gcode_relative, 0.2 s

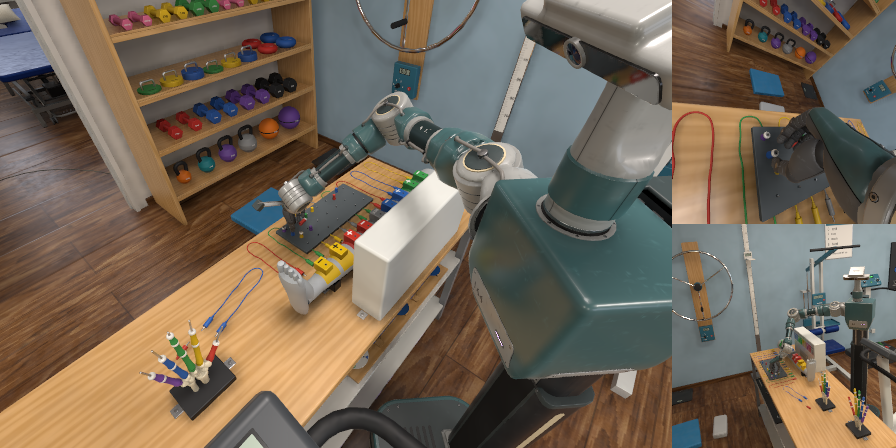R 438 -548 822, 0 0 -100, 18 -98 0, 22, tips 15 29 124, 21 65 125, 4 65 125, -13 66 122, -28 68 110. Base. Camera 340 265 1577, -4 -73 -68, -100 6 -1

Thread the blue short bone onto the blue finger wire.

G91 G1 X-0.4 Y-0.1 Z-12.0 A0.0 B0.0 C0.0 S18.2
M100 (thumb) -0.2 2.9 0.0
M100 (index) 0.0 -2.1 0.0
M100 (middle) 0.0 -3.1 0.0
M100 (ring) 0.0 -3.1 0.0
M100 (little) 0.0 -4.2 0.0
